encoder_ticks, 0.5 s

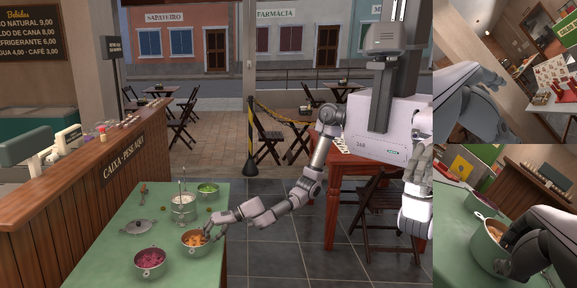R joints 11 6 75 -47 -35 60, 607 -392 828, 41 -25 -87, 75 -45 49, 13, tips 15 32 124, 22 61 125, 5 59 125, -12 60 122, -31 59 110. L joints 52 3 126 0 -106 0, 566 291 1299, 57 5 -82, -82 -2 -57, 96, tips 15 12 123, 26 -105 124, 5 -106 125, -16 -106 122, -40 -102 103. Torso joints 459. Base. Camera 1272 485 1601, -60 -74 -31, -77 64 -3
2168,2116,2905,1517,1650,2729,13,15,32,124,22,61,125,5,59,125,-12,60,122,-31,59,110,2635,2082,3482,2049,842,2050,96,15,12,123,26,-105,124,5,-106,125,-16,-106,122,-40,-102,103,459,0,0,2048

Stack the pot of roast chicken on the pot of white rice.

2168,2116,2905,1518,1650,2729,0,15,39,124,21,53,125,5,51,125,-12,60,122,-29,52,110,2635,2081,3481,2049,841,2050,96,15,12,123,26,-105,124,5,-106,125,-16,-106,122,-40,-102,103,459,0,0,2048
